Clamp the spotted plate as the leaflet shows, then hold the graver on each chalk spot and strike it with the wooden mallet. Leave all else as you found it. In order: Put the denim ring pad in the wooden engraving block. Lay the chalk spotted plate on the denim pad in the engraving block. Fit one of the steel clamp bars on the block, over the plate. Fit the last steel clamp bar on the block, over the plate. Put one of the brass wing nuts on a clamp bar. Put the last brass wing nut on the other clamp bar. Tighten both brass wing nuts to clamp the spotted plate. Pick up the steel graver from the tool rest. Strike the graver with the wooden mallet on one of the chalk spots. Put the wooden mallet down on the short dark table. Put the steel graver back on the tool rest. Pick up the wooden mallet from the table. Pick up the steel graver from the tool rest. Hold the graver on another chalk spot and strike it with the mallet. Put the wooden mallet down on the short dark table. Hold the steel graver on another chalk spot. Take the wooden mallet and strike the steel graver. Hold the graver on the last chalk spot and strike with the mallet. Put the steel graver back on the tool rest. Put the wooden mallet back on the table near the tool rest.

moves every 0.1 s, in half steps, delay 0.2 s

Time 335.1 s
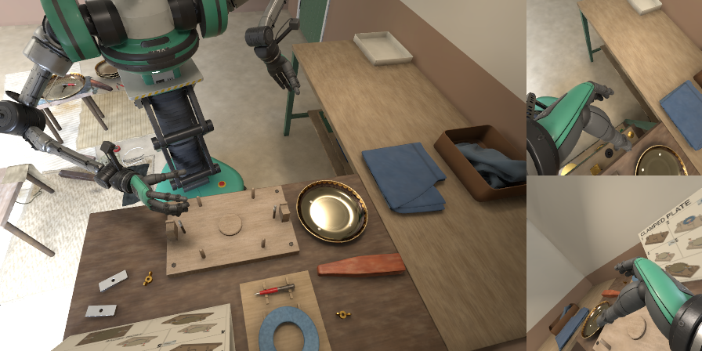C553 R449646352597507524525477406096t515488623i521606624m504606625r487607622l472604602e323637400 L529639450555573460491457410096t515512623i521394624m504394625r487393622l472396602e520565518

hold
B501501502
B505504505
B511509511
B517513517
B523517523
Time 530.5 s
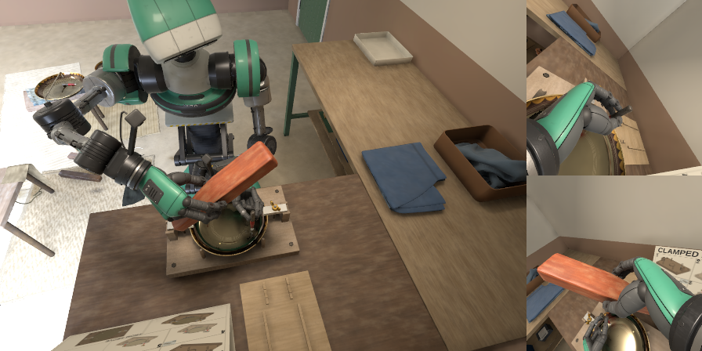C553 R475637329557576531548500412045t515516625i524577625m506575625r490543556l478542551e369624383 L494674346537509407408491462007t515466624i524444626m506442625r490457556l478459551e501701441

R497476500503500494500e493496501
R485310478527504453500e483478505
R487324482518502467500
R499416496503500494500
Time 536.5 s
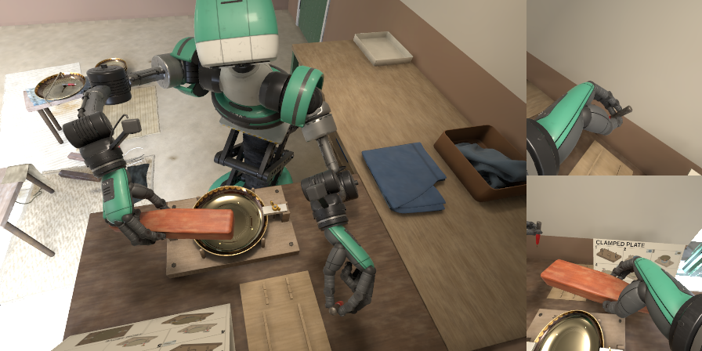C553 R450628316555583498497500400044t515516625i524577625m506575625r490543556l478542551e392617416 L535631280466557426418520554008t515466624i524444625m506443625r490457556l478459551e566674373

L491504519532544452500
L489506518532544452500
L488508517529544452500t502484495i498508497m500505498
L488508517527546453500
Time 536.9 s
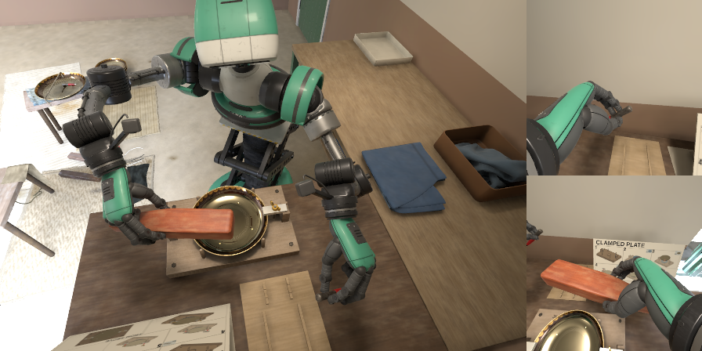C553 R450628316555583498497499400044t515516625i524577625m506575625r490543556l478542551e392617416 L533632285470580448443528577008t515466625i524444625m506443625r490457556l478459551e570667371

L488512517527548453500
L488512517527548453500
L488514517526550454500
L487516515524550456500
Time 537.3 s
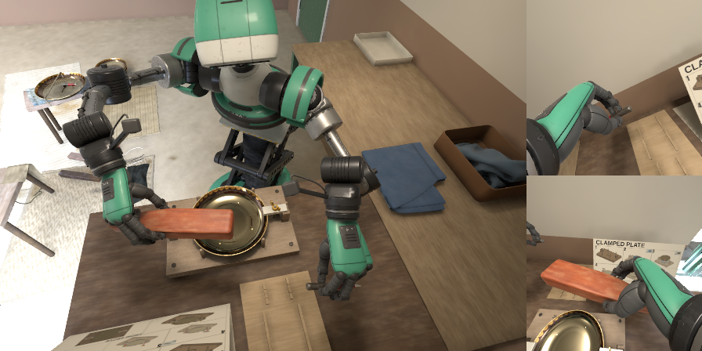C553 R449628316555583498497499400044t515516625i524577625m506575625r490543556l478542551e392617416 L531636289487596474481524595008t515466624i524444625m507442625r490457556l478459551e572658369

L485520516526552457500
L485520516524552458500
L485522516526554460500
L487524515524556461500
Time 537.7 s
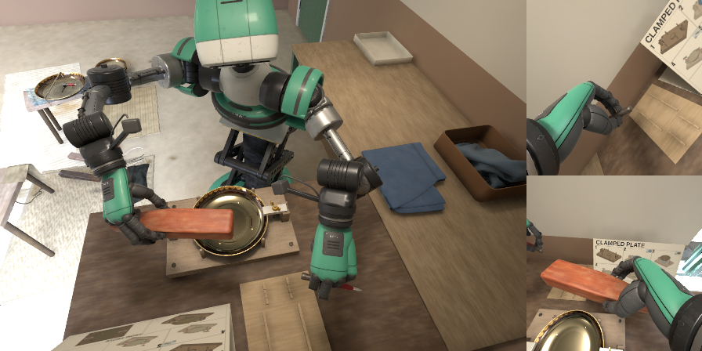C553 R450628316555583498497500400044t515516625i524577625m506575625r490543556l478542551e392617416 L530640293512599492522505597008t515466624i524444625m507442625r490457556l478459551e570652366

L485526516526556463500e490474490
L487526518525558466500e503460494
L488526517527558467500e503462497
L489528518527558470500e499464496
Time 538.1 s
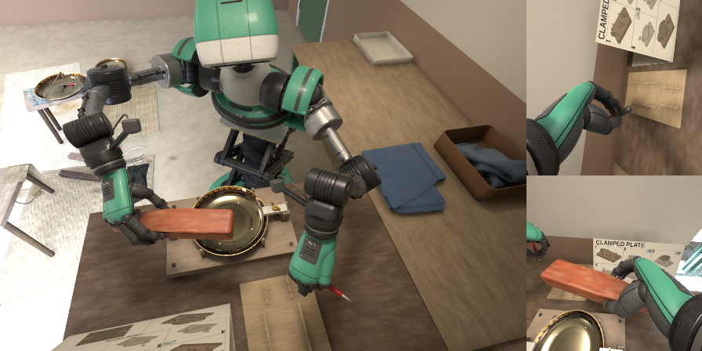C553 R449628316555583498497500400044t515516625i524577625m506575625r490543556l478542551e392617416 L527645296537593499555479580007t515466624i524444625m507442625r490457556l478459551e567647363

L488532519528560474500e499466496
L488532519528560477500e500468497
L488532517528562480500e493472495
L488534517530562483500e490474495
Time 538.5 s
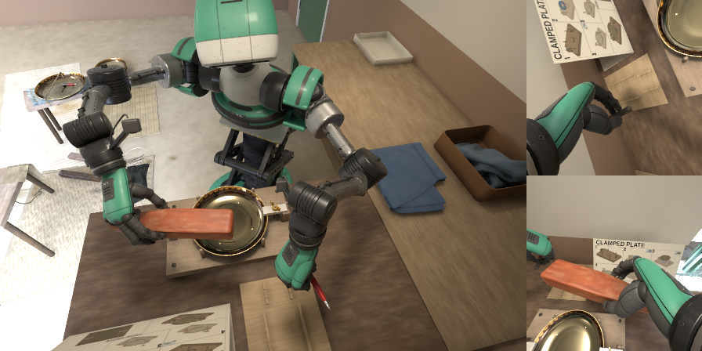C553 R449628316555583498497500400044t515516625i524577625m506575625r490543556l478542551e392617416 L526651299555584497575452545007t515466624i524444625m507442625r490457556l478459551e567640362

L489534518532562487500e486480494
L489536518533562491500e487484495
L491538517531564496500e492484497
L492540515533564500500i498507498m499506497e489490497
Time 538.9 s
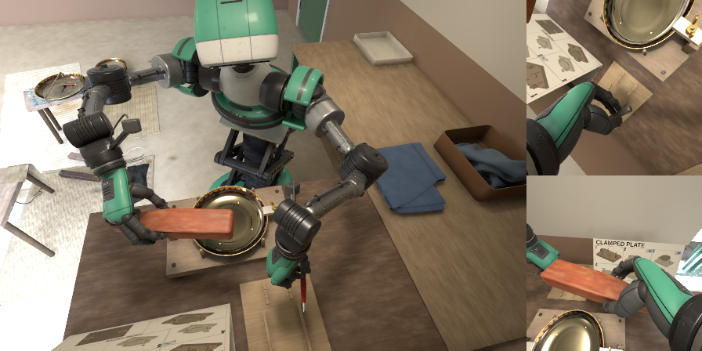C553 R449628316555583498497499400044t515516625i524577625m506575625r490543556l478542551e392617416 L523659303561578487578438492007t515466624i524444625m507442625r490457556l478459551e565634361

L492540515532564506500e489492497
L492542515532562511500e487500495
L494546514531562515500e490504495
L495550510530562521500e492508497
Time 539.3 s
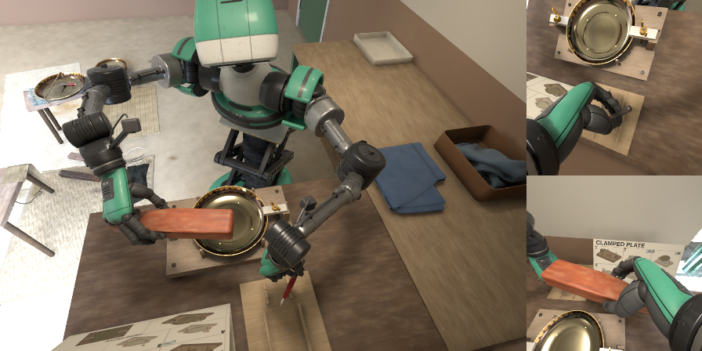C553 R450628316555583498497499400044t515516625i524577625m506575625r490543556l478542551e392617416 L522666305553582481567445451008t515465624i523443626m506442625r490457556l478459551e563632360

L495550507529560528500e492514497
L496554504526558534500
L494560500521554538500
L493576490516542532500
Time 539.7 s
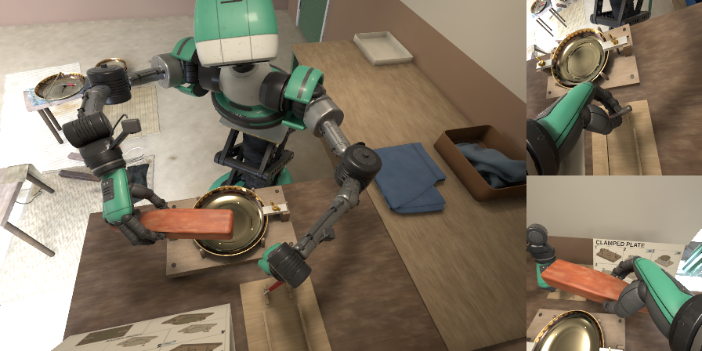C553 R449628316555583498497500400044t515516625i524577625m506575625r490543556l478542551e392617416 L520677307530593481546469417008t515465624i523443626m506442625r490457556l478459551e561634360

L492584483510528523500
L493560487504514513500
L497522494500506506500
hold
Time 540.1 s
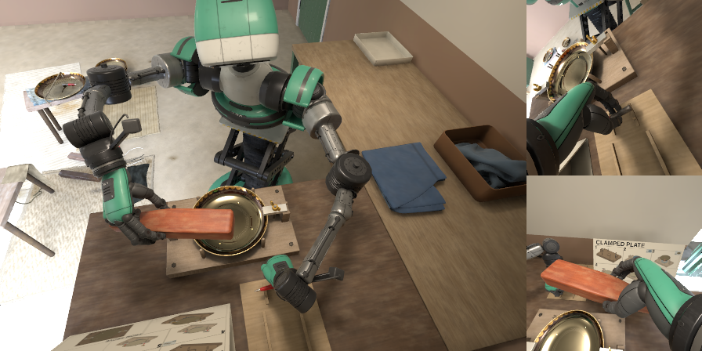C553 R449628316555583498497500400044t515516625i524577625m506575625r490543556l478542551e392617416 L517693305506599487527486405008t515465624i523443626m506442625r490457556l478459551e557641359

hold
hold
hold
L504514502500502503500
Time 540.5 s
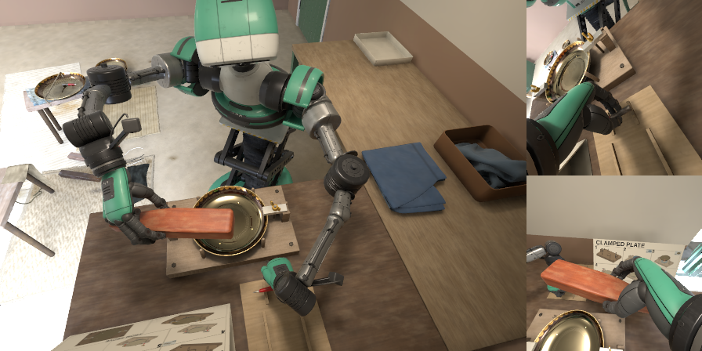C553 R450628316555583498497499400044t515516625i524577625m506575625r490543556l478542551e392617416 L517694305504599486526486404008t515465624i523443626m506442625r490457556l478459551e556642358

L506530503500506506500
L506532503
L503522503
L501516501
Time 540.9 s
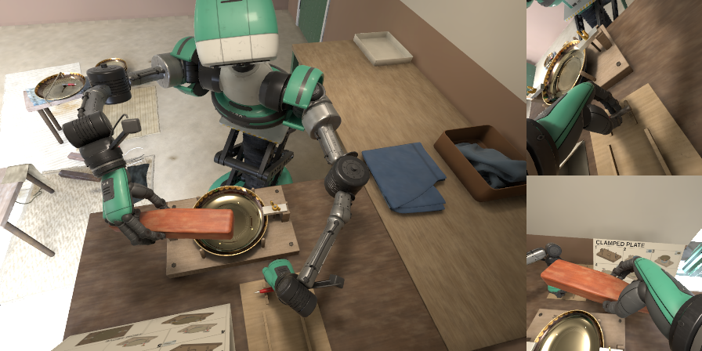C553 R450628316555583498497500400044t515516625i524577625m506575625r490543556l478542551e392617416 L518699305502599487523486404008t515465624i523443626m506442625r490457556l478459551e557644359

L500516503t501489497i499507498m500505498
L499510501t500496499i500502499m500502499
Lt500501500i500499500m500499500
Lt500501500i500498500m500498500
